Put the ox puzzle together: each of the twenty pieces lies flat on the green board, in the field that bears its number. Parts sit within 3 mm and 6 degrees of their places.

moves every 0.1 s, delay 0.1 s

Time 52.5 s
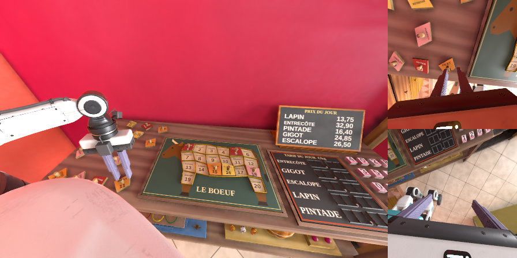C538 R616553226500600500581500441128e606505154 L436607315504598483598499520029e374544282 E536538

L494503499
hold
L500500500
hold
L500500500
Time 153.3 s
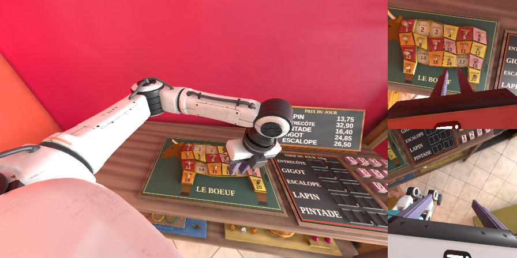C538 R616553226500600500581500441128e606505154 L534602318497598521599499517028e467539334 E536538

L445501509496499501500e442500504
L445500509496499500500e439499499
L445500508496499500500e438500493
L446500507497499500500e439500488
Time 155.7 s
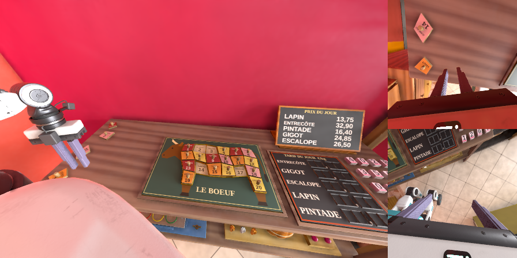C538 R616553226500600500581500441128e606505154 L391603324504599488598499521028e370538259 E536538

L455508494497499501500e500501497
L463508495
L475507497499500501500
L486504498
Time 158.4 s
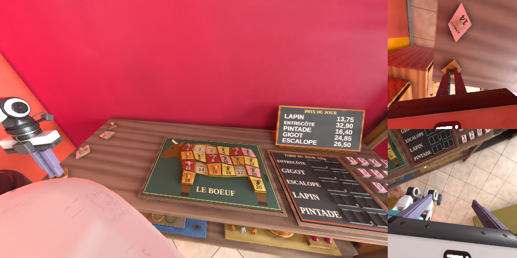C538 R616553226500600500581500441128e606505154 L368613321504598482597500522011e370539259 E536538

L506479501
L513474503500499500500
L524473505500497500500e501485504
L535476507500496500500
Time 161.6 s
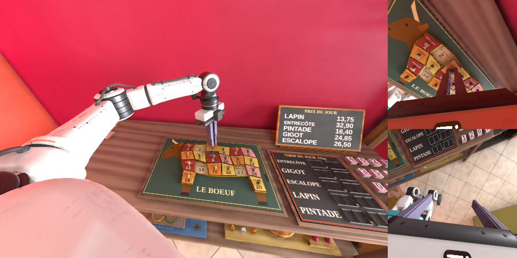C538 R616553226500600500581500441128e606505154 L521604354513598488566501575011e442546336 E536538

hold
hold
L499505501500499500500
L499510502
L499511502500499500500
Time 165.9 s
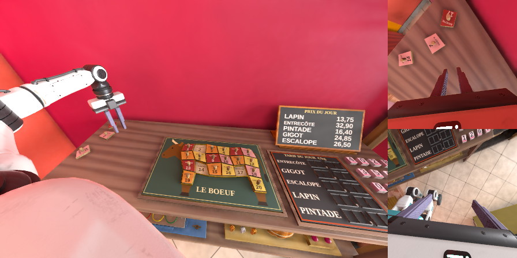C538 R616553226500600500581500441128e606505154 L407603378503600497564500577028e387539307 E536538

L456509510502500502500
L464509508
L476508506501500502500
L486505503
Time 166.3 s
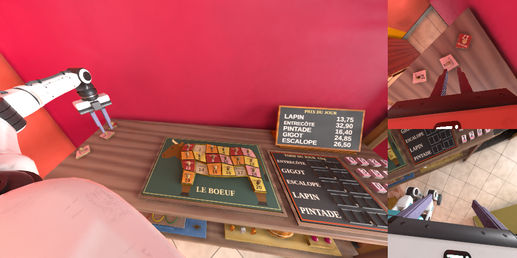C538 R616553226500600500581500441128e606505154 L385607383501600499564500577028e388540308 E536538

L494502501
hold
hold
hold
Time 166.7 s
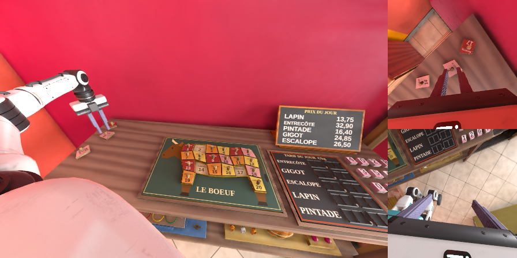C538 R616553226500600500581500441128e606505154 L381608384500600500564500577028e389540309 E536538

L499505501
L499509502
L500512501
L500511500
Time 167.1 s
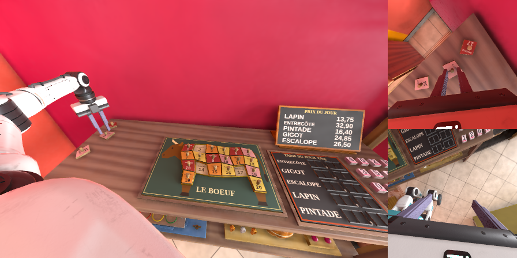C538 R616553226500600500581500441128e606505154 L381611384500600500564500577028e389541309 E536538

L500508500
L501505500
hold
hold
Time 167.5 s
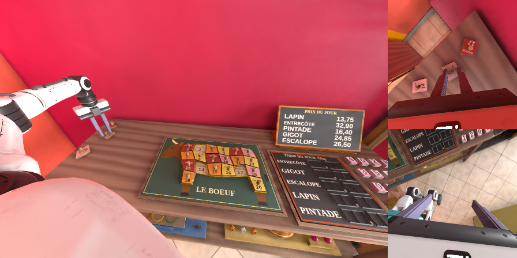C538 R616553226500600500581500441128e606505154 L381614384500600500564500577028e389541310 E536538

hold
L499500500500500500472
hold
hold
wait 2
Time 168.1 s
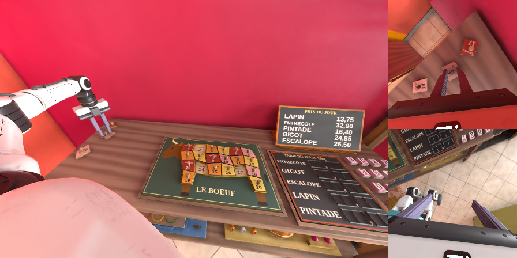C538 R616553226500600500581500441128e606505154 L381614384500600500564500577023e389541309 E536538

hold
hold
hold
L500494500
L501486500
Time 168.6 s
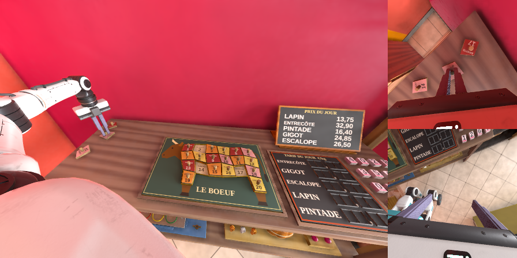C538 R616553226500600500581500441128e606505154 L381614384500600500564500577012e389541309 E536538

L506478499
L513472497
L523471495500499500500
L533475493
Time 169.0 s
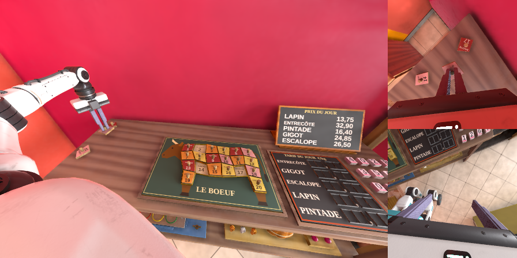C538 R616553226500600500581500441128e606505154 L385603383500600500564500577012e388540308 E536538

L543484490499499499500
L550492489499498499500
L553497488
L554499488500499499500
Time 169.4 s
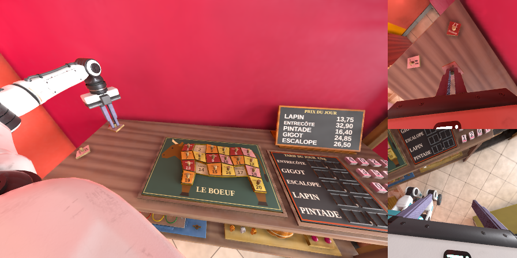C538 R616553226500600500581500441128e606505154 L401597380500600500562500578012e387539307 E536538

L554500488500498499500
L554501488
L554501488499498499500
L553500488
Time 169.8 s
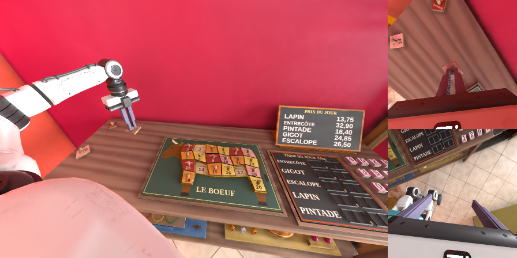C538 R616553226500600500581500441128e606505154 L428597374500600500560500580012e389540309 E536538

L553500488500498500500
L553500489
L554500489500499499500e522504520
L553500488499498499500e525503520
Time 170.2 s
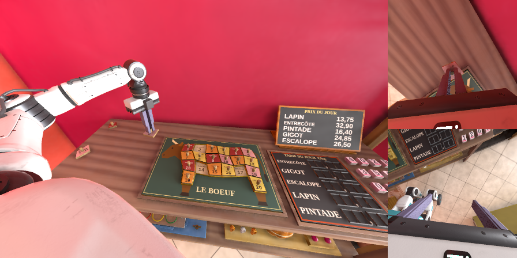C538 R616553226500600500581500441128e606505154 L451597369500600500558500581012e396543317 E536538

L553499488e529503521
L554500488500499500500
L554500489500498500500
L553502489
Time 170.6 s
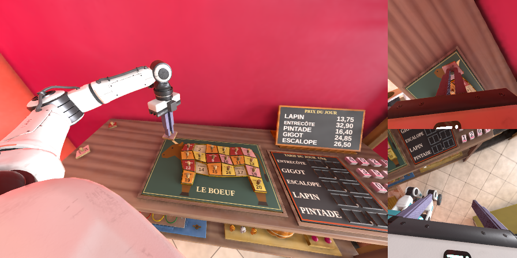C538 R616553226500600500581500441128e606505154 L472597364500600500557500582012e409544326 E536538

L552506489500499499500
L551510488501498499500
L545512490
L536513492500499499500
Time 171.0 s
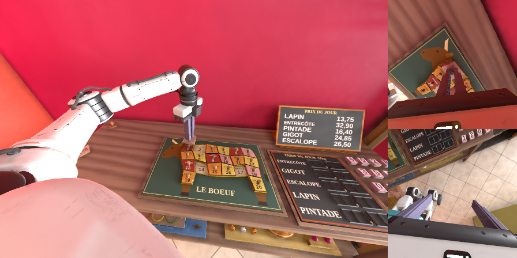C538 R616553226500600500581500441128e606505154 L497600359500600500554500584012e426547333 E536538

L524511495
L514507497
L506503499
L502501499
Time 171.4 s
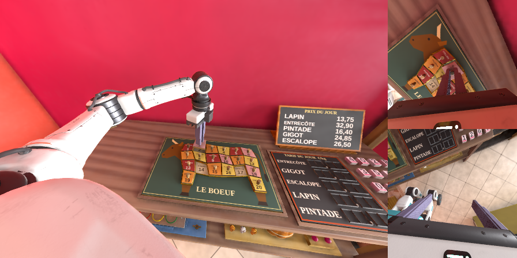C538 R616553226500600500581500441128e606505154 L506604357500600500553500585012e435550335 E536538

hold
hold
L499506501
L499512502
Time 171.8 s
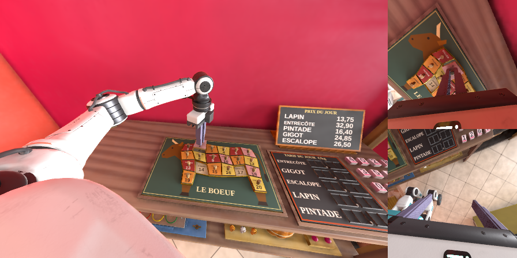C538 R616553226500600500581500441128e606505154 L507604357501600500553500585012e436550335 E536538

L499513502
L499511501
L500509500
L500506500
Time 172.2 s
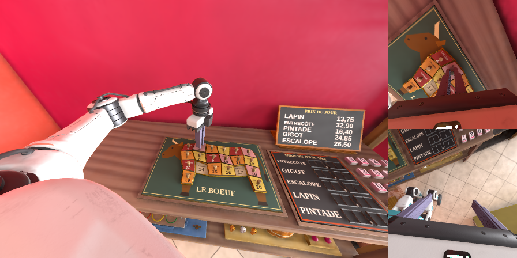C538 R616553226500600500581500441128e606505154 L506610357501600500553500585012e435552335 E536538

L500503500
L500501500500499500517
hold
hold
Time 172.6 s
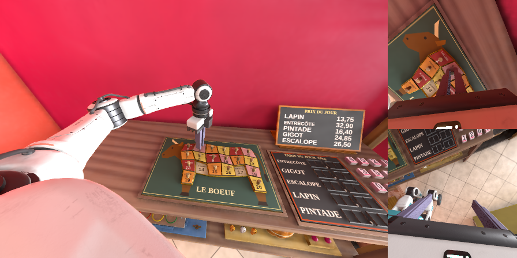C538 R616553226500600500581500441128e606505154 L506611357501600500553500585012e435553335 E536538

hold
hold
hold
L500496500
L498491500
